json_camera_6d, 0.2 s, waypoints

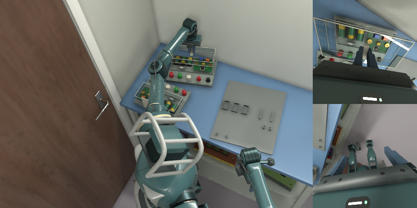R 373 302 1389, 15 53 84, 28 79 -55, 110. L 205 -304 1921, 15 53 84, 95 15 -26, 13. Base. Camera 2477, -15 -53 -84
{"right": {"position": [0.373, 0.302, 1.389], "rotation": [0.949, -0.314, 0.031, 0.279, 0.789, -0.547], "gripper": 0.110}, "left": {"position": [0.205, -0.304, 1.921], "rotation": [0.259, -0.836, 0.485, 0.955, 0.145, -0.259], "gripper": 0.013}, "base": [0.000, 0.000, 0.000]}

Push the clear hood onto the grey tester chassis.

{"right": {"position": [0.373, 0.302, 1.389], "rotation": [0.949, -0.314, 0.031, 0.280, 0.789, -0.547], "gripper": 0.110}, "left": {"position": [0.206, -0.300, 1.927], "rotation": [0.258, -0.836, 0.485, 0.955, 0.145, -0.258], "gripper": 0.000}, "base": [0.000, 0.000, 0.000]}
